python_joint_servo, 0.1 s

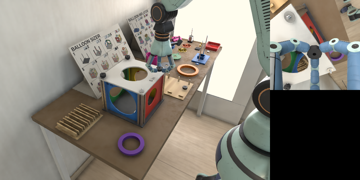R joints 18 14 115 3 44 -138, 392 -133 230, 0 -1 -100, -47 88 0, 22, tips 0 -20 132, 16 8 132, -16 9 132. Torso joints 280. Base. Camera 101 562 690, 41 -68 -60, -86 -51 0
arm.servo_j([0.320, 0.237, 2.007, 0.052, 0.771, -2.412])
arm.gripper.move(0.022)
arm.move_thumb(0.000, -0.020, 0.132)
arm.move_index(0.016, 0.008, 0.132)
arm.move_middle(-0.016, 0.009, 0.132)
torso.move(0.280)
base.move(0.000, 0.000, 0.000)

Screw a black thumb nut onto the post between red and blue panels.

arm.servo_j([0.225, 0.219, 2.023, 0.035, 0.768, -2.672])
arm.gripper.move(0.007)
arm.move_thumb(0.000, -0.015, 0.129)
arm.move_index(0.008, 0.005, 0.127)
arm.move_middle(-0.008, 0.004, 0.127)
